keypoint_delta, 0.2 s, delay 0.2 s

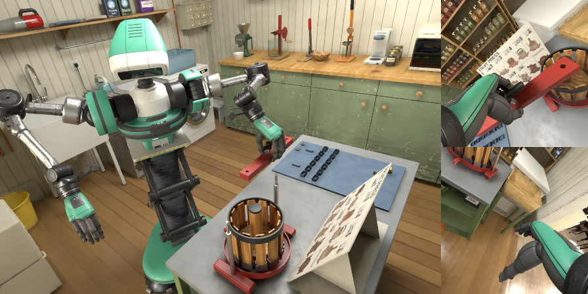R -516 671 667, -1 100 -1, 66 0 -75, 96, tips 15 -12 123, 21 105 125, 4 106 125, -12 107 122, -28 104 102. L 120 519 798, 0 100 0, -74 0 68, 30, tips 16 -23 124, 21 -68 125, 4 -68 126, -13 -68 122, -27 -65 109. Base. Camera 808, -5 50 86, 99 10 0

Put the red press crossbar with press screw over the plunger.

R499500501500501499500500499t500500500i500501500m500500500r500500500l500500500 L461485410511501490488500510t499470489i499516495m500508497r500504499l499500500 B500500500
